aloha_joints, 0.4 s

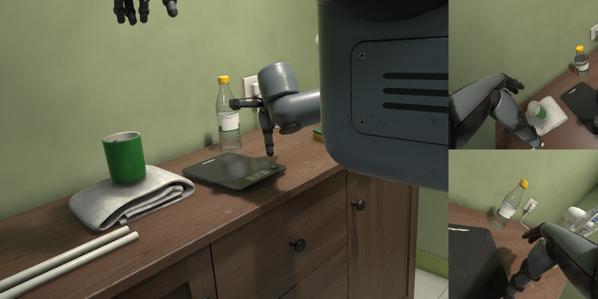R joints 24 54 -48 106 -2 -87 101, 596 -322 80, 25 -20 -95, 65 -69 32, 96, tips 17 -13 122, 29 106 123, 6 107 125, -18 107 121. L joints 100 38 -64 76 -110 87 -122, 604 -52 384, 0 0 -100, -100 0 0, 96, tips 17 13 122, 29 -106 123, 6 -107 125, -18 -107 121. Torso joints 664. Camera -27 343 342, 73 -61 -30, -66 -74 -11
[1.740, 0.662, -1.111, 1.334, -1.928, 1.520, -2.122, 1.00, 0.017, 0.013, 0.122, 0.029, -0.106, 0.123, 0.006, -0.107, 0.125, -0.018, -0.107, 0.121, 0.411, 0.938, -0.835, 1.858, -0.042, -1.518, 1.757, 1.00, 0.017, -0.013, 0.122, 0.029, 0.106, 0.123, 0.006, 0.107, 0.125, -0.018, 0.107, 0.121, 0.664]

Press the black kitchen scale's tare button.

[1.740, 0.662, -1.111, 1.333, -1.928, 1.520, -2.122, 1.00, 0.017, 0.013, 0.122, 0.029, -0.106, 0.123, 0.006, -0.107, 0.125, -0.018, -0.107, 0.121, 0.408, 0.927, -0.864, 1.818, -0.072, -1.498, 1.750, 1.00, 0.017, -0.012, 0.123, 0.029, 0.106, 0.124, 0.006, 0.107, 0.125, -0.018, 0.107, 0.121, 0.664]
